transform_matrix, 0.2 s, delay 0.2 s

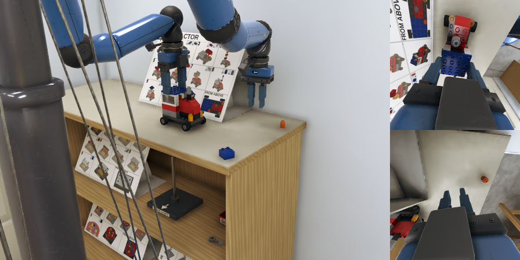R 598 -77 73, 0 0 -100, 26 -97 0, 24. L 448 147 121, 0 0 -100, -100 -1 0, 63. Base. Camera -445 -737 458, 69 62 -36, 66 -75 -3
right matrix: 0.967 0.255 0.004 0.598 0.255 -0.967 0.001 -0.077 0.004 0.000 -1.000 0.073; gripper: 0.024
left matrix: 0.015 -1.000 0.004 0.448 -1.000 -0.015 0.002 0.147 -0.001 -0.004 -1.000 0.121; gripper: 0.063
base: 0.000 0.000 0.000

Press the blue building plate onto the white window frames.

right matrix: 0.967 0.255 0.000 0.601 0.255 -0.967 -0.001 -0.076 0.000 0.000 -1.000 0.071
left matrix: 0.015 -1.000 0.002 0.448 -1.000 -0.015 0.003 0.149 -0.002 -0.002 -1.000 0.119; gripper: 0.053
